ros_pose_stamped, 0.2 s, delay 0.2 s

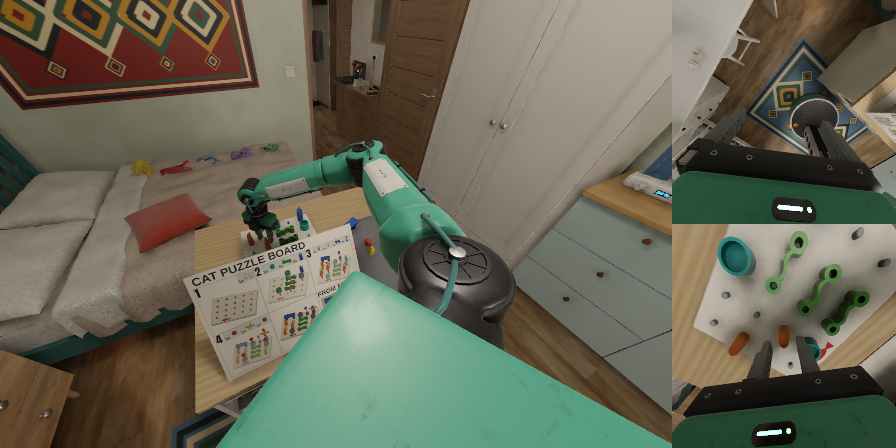R 651 -393 79, 1 1 -100, -97 -25 -1, 35. L 519 461 447, 0 0 -100, 0 -100 0, 110. Base. Head -55 43. Camera 103 -68 695, 42 -60 -68, -82 -57 0
right_pose: {position: {x: 0.6507, y: -0.3925, z: 0.0787}, orientation: {x: -0.790, y: 0.614, z: 0.000, w: 0.005}}
right_gripper: {position: 0.0353}
left_pose: {position: {x: 0.5187, y: 0.4607, z: 0.4470}, orientation: {x: 1.000, y: 0.000, z: -0.001, w: 0.001}}
left_gripper: {position: 0.1100}
base: {forward: 0.0000, left: 0.0000, turn_left: 0.000}
head: {pan: -0.961, tilt: 0.751}

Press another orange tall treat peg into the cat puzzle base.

right_pose: {position: {x: 0.6154, y: -0.4445, z: 0.1152}, orientation: {x: -0.757, y: 0.654, z: -0.001, w: 0.004}}
left_pose: {position: {x: 0.5189, y: 0.4607, z: 0.4468}, orientation: {x: 1.000, y: 0.000, z: -0.001, w: 0.001}}
